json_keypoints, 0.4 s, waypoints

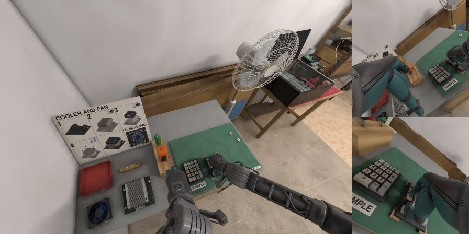R 403 -261 34, -5 -1 -100, 99 9 -5, 10, tips 18 29 106, 18 64 107, 6 44 74, -10 41 66. L 314 -53 248, 0 0 -100, -100 0 0, 96, tips 15 12 123, 21 -106 124, 4 -106 125, -13 -107 122. Base. Camera 232 -17 799, 58 -14 -81, -23 -97 0
{"right": {"points": [408.2, -259.6, 153.6, 387.9, -262.5, 34.5, 417.6, -259.9, 33.1], "thumb": [18.0, 28.9, 106.3], "index": [17.7, 63.8, 106.8], "middle": [6.4, 43.8, 73.9], "ring": [-10.0, 40.6, 66.0]}, "left": {"points": [314.1, -52.6, 367.9, 256.1, -52.6, 247.9, 372.1, -52.6, 247.9], "thumb": [15.0, 12.0, 123.1], "index": [21.1, -105.6, 124.2], "middle": [4.0, -106.2, 125.3], "ring": [-12.6, -106.9, 121.5]}, "base": [0.0, 0.0, 0.000]}

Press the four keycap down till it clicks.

{"right": {"points": [406.4, -261.0, 147.6, 385.4, -264.0, 28.5, 415.2, -261.3, 27.0], "thumb": [18.0, 28.7, 106.5], "index": [17.0, 65.8, 108.8], "middle": [6.4, 43.9, 74.1], "ring": [-10.0, 40.6, 65.5]}, "left": {"points": [313.8, -52.5, 367.7, 255.7, -52.5, 247.7, 371.7, -52.5, 247.7]}, "base": [-0.3, 0.0, 0.000]}
